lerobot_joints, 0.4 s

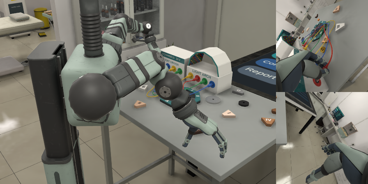R joints 170 61 41 144 79 -2 -2, 377 -301 201, 0 0 -100, 95 -30 0, 81, tips 13 -10 103, 18 89 104, 3 90 105, -11 90 102. L joints 158 73 -54 45 -51 -76 -84, 271 668 67, -5 10 -99, -59 80 11, 7, tips 13 -28 105, 20 -47 106, 5 -50 106, -8 -35 47. Torso joints 709. Base. Camera 223 -993 718, -2 89 -45, 100 1 -3
{"right_j1.pos": 169.7, "right_j2.pos": 61.3, "right_j3.pos": 41.3, "right_j4.pos": 143.7, "right_j5.pos": 79.4, "right_j6.pos": -2.1, "right_j7.pos": -2.1, "right_grip.pos": 100, "right_thumb_x.pos": 12.5, "right_thumb_y.pos": -10.4, "right_thumb_z.pos": 103.3, "right_index_x.pos": 17.7, "right_index_y.pos": 89.0, "right_index_z.pos": 104.3, "right_middle_x.pos": 3.3, "right_middle_y.pos": 89.6, "right_middle_z.pos": 105.3, "right_ring_x.pos": -10.5, "right_ring_y.pos": 89.9, "right_ring_z.pos": 102.2, "left_j1.pos": 157.5, "left_j2.pos": 72.9, "left_j3.pos": -53.6, "left_j4.pos": 45.0, "left_j5.pos": -50.5, "left_j6.pos": -75.9, "left_j7.pos": -83.5, "left_grip.pos": 9, "left_thumb_x.pos": 12.9, "left_thumb_y.pos": -28.4, "left_thumb_z.pos": 104.5, "left_index_x.pos": 19.9, "left_index_y.pos": -46.9, "left_index_z.pos": 105.6, "left_middle_x.pos": 5.2, "left_middle_y.pos": -49.6, "left_middle_z.pos": 105.6, "left_ring_x.pos": -8.5, "left_ring_y.pos": -35.5, "left_ring_z.pos": 47.4, "t1.pos": 708.7, "forward.pos": 0.0, "left.pos": 0.0, "turn_left.pos": 0.0}

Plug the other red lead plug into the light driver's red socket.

{"right_j1.pos": 169.7, "right_j2.pos": 61.3, "right_j3.pos": 41.3, "right_j4.pos": 143.8, "right_j5.pos": 79.4, "right_j6.pos": -2.1, "right_j7.pos": -2.1, "right_grip.pos": 100, "right_thumb_x.pos": 12.5, "right_thumb_y.pos": -10.3, "right_thumb_z.pos": 103.3, "right_index_x.pos": 17.8, "right_index_y.pos": 89.0, "right_index_z.pos": 104.3, "right_middle_x.pos": 3.3, "right_middle_y.pos": 89.6, "right_middle_z.pos": 105.3, "right_ring_x.pos": -10.6, "right_ring_y.pos": 89.9, "right_ring_z.pos": 102.2, "left_j1.pos": 152.9, "left_j2.pos": 74.3, "left_j3.pos": -49.7, "left_j4.pos": 44.0, "left_j5.pos": -48.4, "left_j6.pos": -74.9, "left_j7.pos": -86.0, "left_grip.pos": 0, "left_thumb_x.pos": 14.2, "left_thumb_y.pos": -40.6, "left_thumb_z.pos": 100.3, "left_index_x.pos": 18.5, "left_index_y.pos": -40.1, "left_index_z.pos": 103.0, "left_middle_x.pos": 4.4, "left_middle_y.pos": -42.9, "left_middle_z.pos": 102.8, "left_ring_x.pos": -8.5, "left_ring_y.pos": -35.5, "left_ring_z.pos": 47.3, "t1.pos": 708.7, "forward.pos": 0.1, "left.pos": 0.1, "turn_left.pos": 0.0}
